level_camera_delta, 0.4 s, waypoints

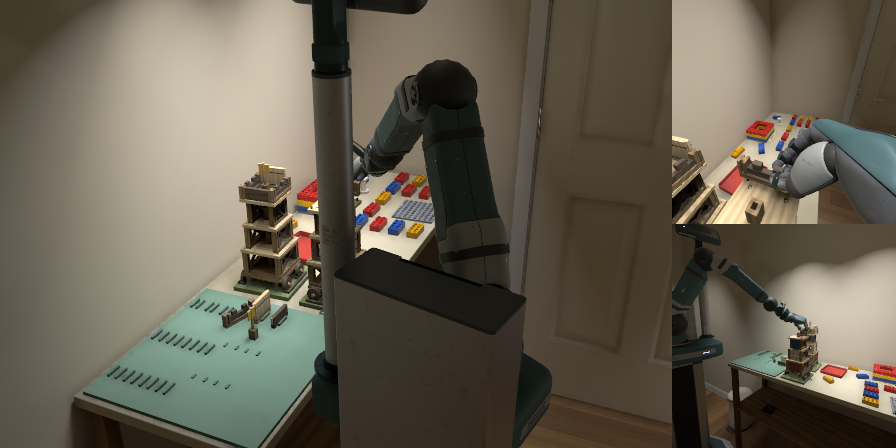R 9 635 1523, -58 75 32, 45 -4 89, 3, tips 15 37 124, 21 55 126, 4 55 126. Base. Camera 931, -1 44 90, 100 3 0

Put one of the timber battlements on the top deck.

R501502500500501501497t501511497i500493497m501496498 B500500500
